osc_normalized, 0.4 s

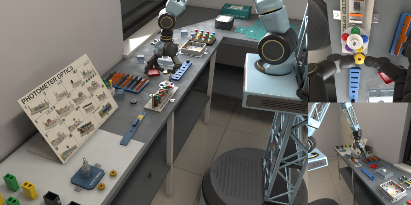R 557 -41 116, 1 -1 -100, 99 -16 2, 17, tips 0 -21 158, 30 95 176, 0 19 160, -30 95 176. Base. Camera 255 1297 888, 22 -79 -58, -97 -25 -1

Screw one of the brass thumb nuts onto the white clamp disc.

[-0.053, 0.082, -0.120, 0.003, 0.006, -0.028, 0.97, 0.000, 0.000, 0.000, 0.000, 0.000, 0.000, 0.000, 0.000, 0.000, 0.000, 0.000, 0.000, 0.000, 0.000, 0.000]
